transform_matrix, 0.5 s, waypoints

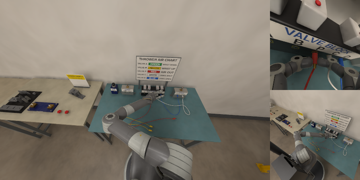R 714 16 46, 74 -31 -60, 2 -88 48, 7, tips 0 -17 156, 30 123 158, 0 14 159, -30 126 156. Base. Head 6 49. Camera 16 165 916, 66 7 -75, 10 -99 0
matrix: 0.672 0.019 0.740 0.714 0.365 -0.879 -0.308 0.016 0.645 0.477 -0.597 0.046; gripper: 0.007; thumb: 0.000 -0.017 0.156; index: 0.030 0.123 0.158; middle: 0.000 0.014 0.159; ring: -0.030 0.126 0.156
base: 0.000 0.000 0.000
head: 0.102 0.851

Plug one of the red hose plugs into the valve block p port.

matrix: 0.676 0.021 0.737 0.728 0.361 -0.881 -0.306 0.017 0.643 0.473 -0.603 0.049; gripper: 0.000; thumb: 0.000 0.001 0.145; index: 0.030 0.117 0.164; middle: 0.000 -0.017 0.137; ring: -0.030 0.125 0.156
head: 0.100 0.851
